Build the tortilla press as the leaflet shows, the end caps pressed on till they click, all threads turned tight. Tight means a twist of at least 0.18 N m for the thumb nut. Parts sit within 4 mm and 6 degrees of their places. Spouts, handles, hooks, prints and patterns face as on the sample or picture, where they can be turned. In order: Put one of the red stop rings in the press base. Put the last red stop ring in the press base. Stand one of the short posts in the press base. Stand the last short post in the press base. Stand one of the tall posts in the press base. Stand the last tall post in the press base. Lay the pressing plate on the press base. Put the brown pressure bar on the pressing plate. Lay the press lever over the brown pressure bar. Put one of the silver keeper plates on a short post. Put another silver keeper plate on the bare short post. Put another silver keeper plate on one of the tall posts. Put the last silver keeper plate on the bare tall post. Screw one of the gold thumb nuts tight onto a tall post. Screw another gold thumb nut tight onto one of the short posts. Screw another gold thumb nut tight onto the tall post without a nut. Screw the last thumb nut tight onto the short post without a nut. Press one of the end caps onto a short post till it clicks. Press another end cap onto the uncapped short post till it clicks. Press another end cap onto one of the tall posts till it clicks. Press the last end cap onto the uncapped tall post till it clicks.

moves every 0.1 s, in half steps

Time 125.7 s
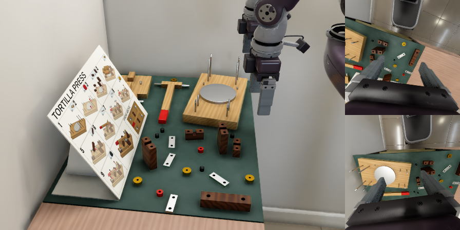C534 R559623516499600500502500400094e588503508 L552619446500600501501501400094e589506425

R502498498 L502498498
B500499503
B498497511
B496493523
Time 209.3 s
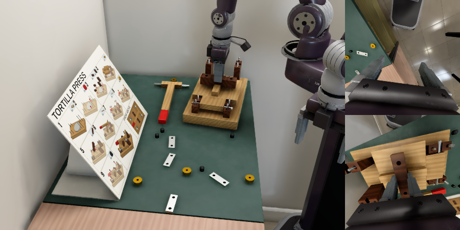C534 R540657548500600501472501404029e557533536 L585637421500600501573501432094e627526433

hold
R502500500
R502502500
R502506500
R502512500
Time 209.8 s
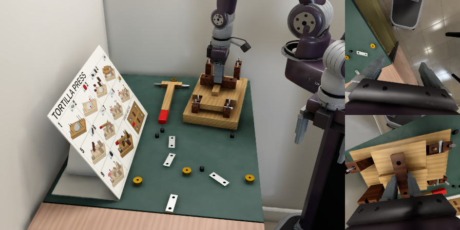C534 R540658548500600501472501404029e557534536 L585637421500600501573501432094e627526433

R502516500
R502516500
R502516500
R502520500
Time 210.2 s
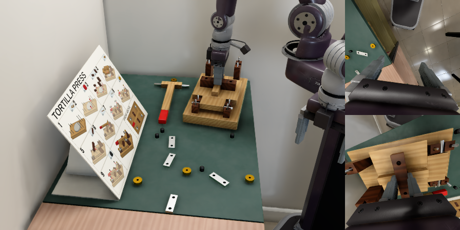C534 R540660548500600501472501404029e555536537 L585637421500600501573501432094e627526433

R502526500
R502532500
hold
hold
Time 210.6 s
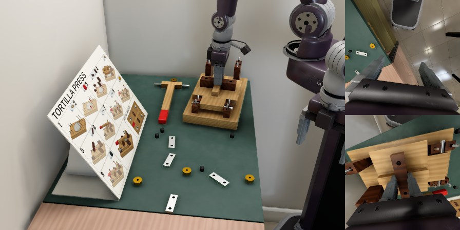C534 R540660548499600501473501404029e555536537 L586638421499600501573501432094e627526433

R502532500498500498500
hold
hold
hold
R502524500
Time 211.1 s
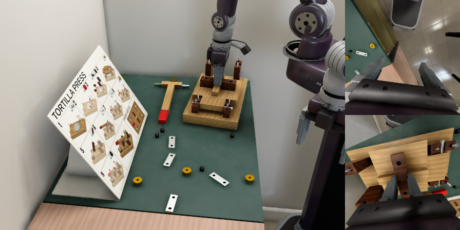C534 R540660548498600501473500404029e555536537 L586638421499600501573501432094e627526433

R502516500
R502508500
R502500500
R504498499
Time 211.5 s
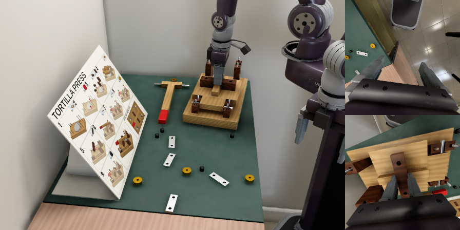C534 R540660548499600501473500404029e556536537 L585637421500600500573501432094e627526433

hold
hold
hold
R504500499500500498510
R504500499500500498507
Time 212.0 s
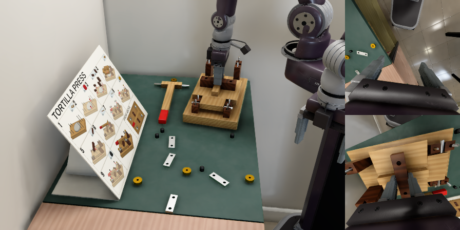C534 R540660548499600501473500404039e556536537 L585637421500600501573501432094e627526433

hold
hold
hold
hold
hold
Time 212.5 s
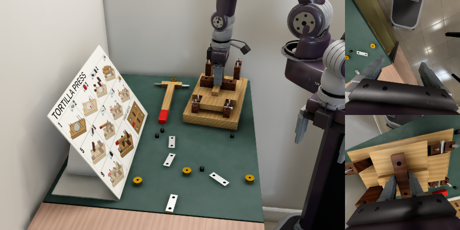C534 R540660548500600500473500404036e555536537 L585637421500600501573501432094e627526433

R500484500500502500500
R494468501500506500500
R473458508500526500500
R450460517500546502505
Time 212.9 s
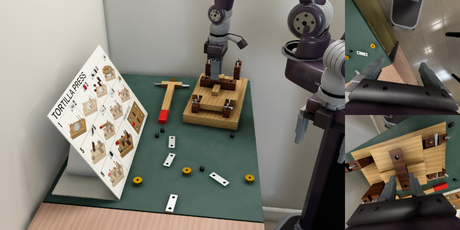C534 R536653549500600501461500408036e557532535 L585637421500600501573501432094e627526433

R429480524500564500500
R417504527500576500500
R413522528500580500500
R411532530500582502500
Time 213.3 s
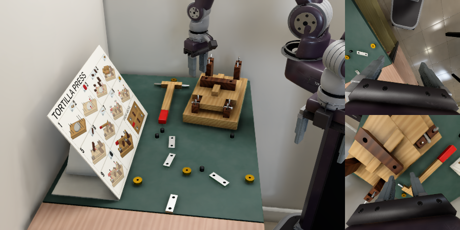C534 R519655555500600500419501441041e550536536 L585637421500600500573501432094e627526433

R413544530500580502500
R415554528501578504500
R419560527501574504500
R429558524500566502500
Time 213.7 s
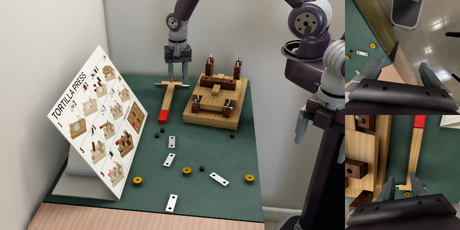C534 R501666561500600500400500492041e539551540 L585637421500600501573501432094e628526433

R448544517500550502500
R467528510501532504500
R487512506503516504500
R498502502
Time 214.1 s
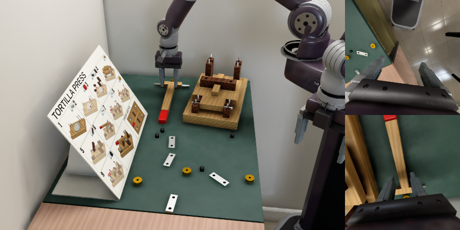C534 R495671563499600501401499513041e534560542 L585637421500600501573501432094e628526433

hold
hold
R502510500
R504524499498500500500
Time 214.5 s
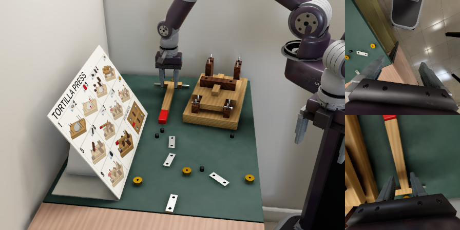C534 R495673563499600501401499512041e534561542 L585637421500600501573501432094e628526433

R504536499
R502540502
R502536502
R502526500
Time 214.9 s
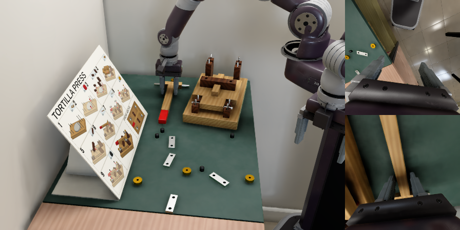C534 R495681563499600500401499513041e532568543 L585637421500600501573501432094e628526433

R504514497
hold
hold
hold
R502498502500500500460
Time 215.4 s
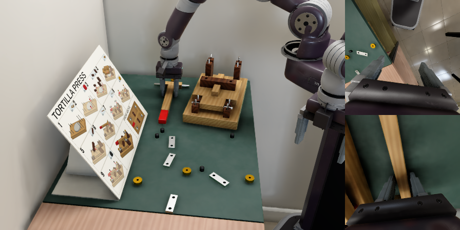C534 R495682563499600500401499513041e532569543 L585637421500600501573501432094e628526433

hold
R502498500
hold
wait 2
R502486500
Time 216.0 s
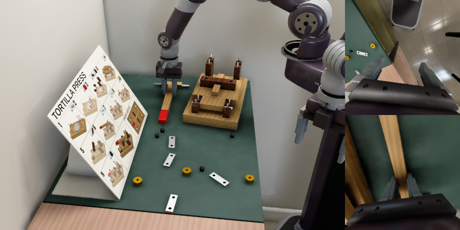C534 R495682563499600500401499513027e532569543 L585637421500600501573501432094e627526433

R504468499
R510444499
R520424499
R532416498500502500500
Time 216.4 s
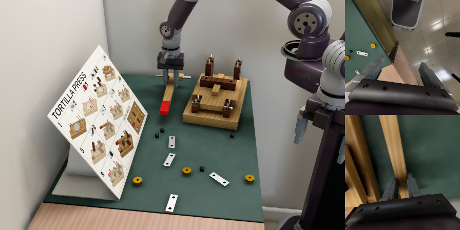C534 R496673563499600500401499512027e535560542 L585637421500600500573500432094e627526433

R540416497500504498500
R544420496498504498500
R544422498498504498500
R550424497500504500500
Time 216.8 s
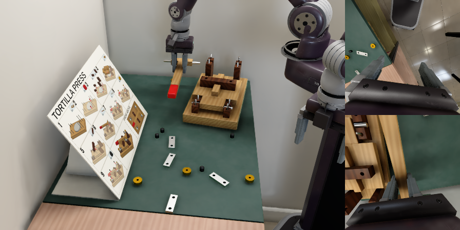C534 R506654562499600500401499515027e543545540 L585637421500600500573500432094e627526433

R556430496500506500500
R570448493498506498500
R582470493498508498500
R590484494500508498500
